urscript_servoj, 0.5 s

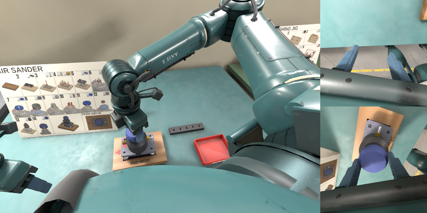R joints 104 31 -107 124 -85 74 -8, 334 -78 156, 0 1 -100, -99 -16 -1, 56. L joints 100 58 -104 135 -89 83 -140, 317 200 155, -1 0 -100, -58 -82 0, 63. Torso joints 461. Base. Head -30 48. Camera 97 -39 527, 58 -33 -74, -50 -87 0
servoj([1.8194, 0.5404, -1.8694, 2.1712, -1.4905, 1.2994, -0.1422]) # right
rq_move(124) # right
servoj([1.7502, 1.0184, -1.8213, 2.3508, -1.5608, 1.4408, -2.4379]) # left
rq_move(109) # left
set_torso([0.461])
set_base([0.000, 0.000, 0.0000])
set_head([-0.5237, 0.8383])

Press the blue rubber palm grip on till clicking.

servoj([1.8049, 0.5366, -1.8789, 2.1667, -1.5062, 1.2916, -0.1408]) # right
rq_move(147) # right
servoj([1.7509, 1.0170, -1.8203, 2.3463, -1.5572, 1.4418, -2.4415]) # left
set_torso([0.460])
set_base([0.000, 0.000, 0.0004])
